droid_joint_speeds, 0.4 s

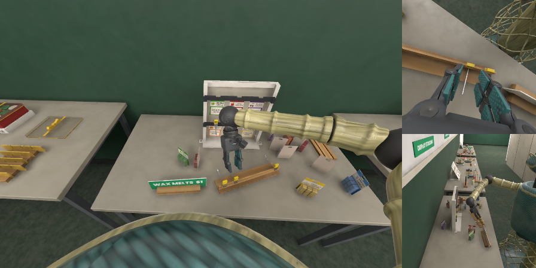R joints 93 8 78 102 -71 -98 -137, 523 133 105, -30 -36 -89, -77 64 0, 36. Torso joints 562. Base. Head 33 45. Camera 119 44 693, 59 39 -71, 55 -84 0

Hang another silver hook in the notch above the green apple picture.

[-0.01, 0.01, -0.03, 0.02, -0.02, 0.02, -0.04, 0.68, -0.001, 0.000, 0.000, 0.000, 0.00, 0.00]
